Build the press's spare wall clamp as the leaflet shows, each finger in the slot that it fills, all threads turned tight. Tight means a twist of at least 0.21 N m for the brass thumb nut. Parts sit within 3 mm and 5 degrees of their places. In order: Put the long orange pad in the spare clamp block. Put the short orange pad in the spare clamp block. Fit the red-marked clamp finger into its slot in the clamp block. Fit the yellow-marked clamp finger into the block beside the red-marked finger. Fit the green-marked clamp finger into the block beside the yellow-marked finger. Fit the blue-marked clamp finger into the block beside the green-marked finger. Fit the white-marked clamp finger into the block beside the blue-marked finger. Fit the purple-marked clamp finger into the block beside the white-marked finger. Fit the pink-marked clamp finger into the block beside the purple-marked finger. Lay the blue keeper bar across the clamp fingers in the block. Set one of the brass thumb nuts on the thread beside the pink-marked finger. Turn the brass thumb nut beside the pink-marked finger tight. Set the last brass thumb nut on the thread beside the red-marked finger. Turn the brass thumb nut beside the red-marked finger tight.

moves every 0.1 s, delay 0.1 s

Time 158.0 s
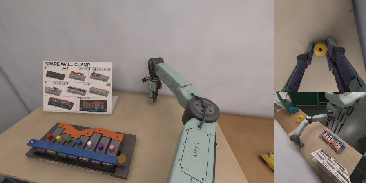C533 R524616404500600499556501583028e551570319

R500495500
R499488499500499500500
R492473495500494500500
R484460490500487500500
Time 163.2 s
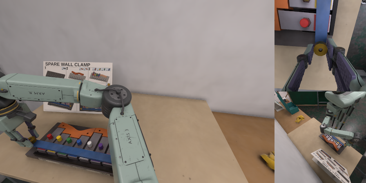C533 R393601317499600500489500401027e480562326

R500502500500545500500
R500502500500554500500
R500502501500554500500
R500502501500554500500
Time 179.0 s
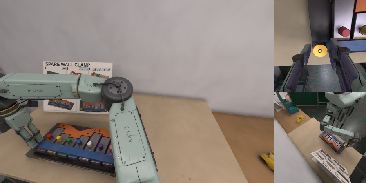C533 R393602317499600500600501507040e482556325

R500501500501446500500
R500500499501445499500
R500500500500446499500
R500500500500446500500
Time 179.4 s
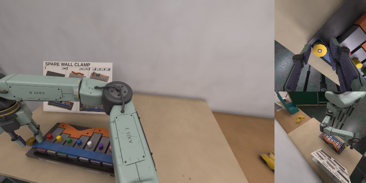C533 R393602317500600501571500570040e481560326

R500500500500447500500e502499500
R500500500501446500500
R500500500501445500500
R500501500500446499500e501500500
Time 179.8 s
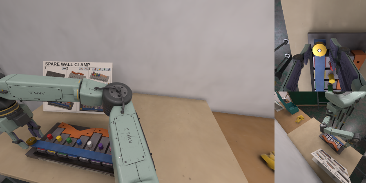C533 R393602317499600501487499599040e481561326

R500500500500446499500e500493498
R500499500500446500500
R500500500500446500500
R500501500500446500500e500500500
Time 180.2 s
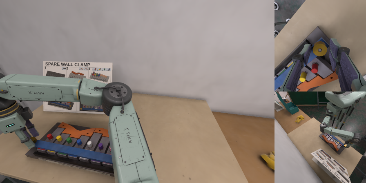C533 R393602317499600500426499567040e481561326

R500500500501447500500e501494499
R500499500501446500500
R500500500500446499500
R500501500500445499500e498499499
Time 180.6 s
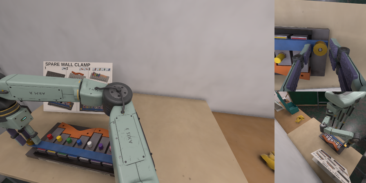C533 R393602317499600500400499493040e481561326

R500500500501445500500e501495499
R500499500501445500500
R500500500500445500460
R499501500500445499500
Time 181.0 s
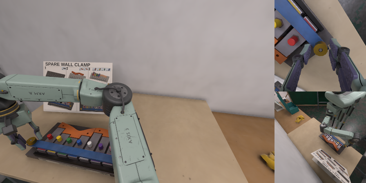C533 R393602317499600501438500422040e481562327

R500500500500450499500
R500500500500469500500
hold
R500500501501499500500
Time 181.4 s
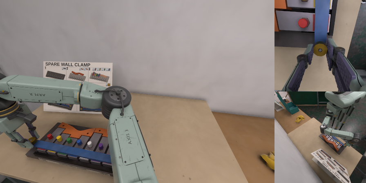C533 R393602317499600500491500400027e480564327

hold
hold
hold
R500500501500523500500
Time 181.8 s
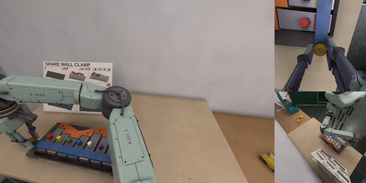C533 R393602317500600500488500401027e480564327

R500500501500545500500
R500500501500555500500
R500500501500556500500
R500500501500555501500
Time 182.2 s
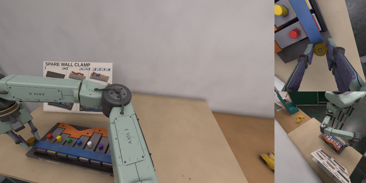C533 R393602317500600500427500432027e481560326

R500500501500554501500
R500500501500554500500
R500500501500555500500
R500500501500556501500
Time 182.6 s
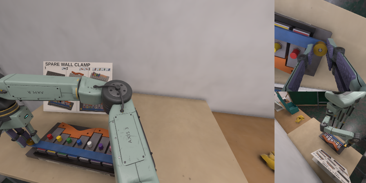C533 R393602317500600500401500516027e482556325

R500500501500556501500
R500500501500555501500
R500500501500556501500
R500500501500555501500e502494498
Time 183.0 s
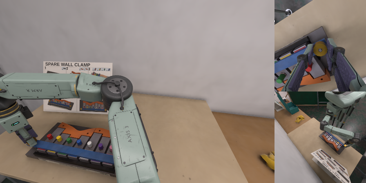C533 R393602317500600500436500577027e483551324

R500500501500555500500e500498499
R499500501500554500500
R499500501500555500500e500501500
R499500501500554501500e500503501
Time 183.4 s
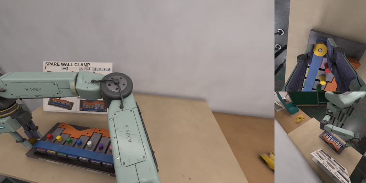C533 R393602317500600500512500599027e483550323

R500500501500555501500e501499500
R500500501500556501500e500502501
R499500501500555500500
R499500501500554500500e500495498
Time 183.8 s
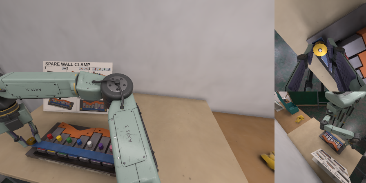C533 R393602317500600500580500560027e483550323

R500500501500555501500e500501501
R500500502500554501500
R500500502500556501500e500502501
R500500501500555500500e500504502
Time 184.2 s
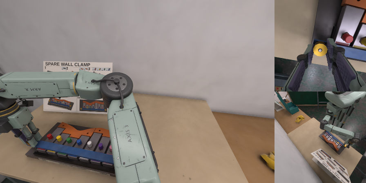C533 R393602317500600500596500471027e483550323

R500500501500554500500
R500500501500554500500
R500500501500548500513
R500500501500511500500
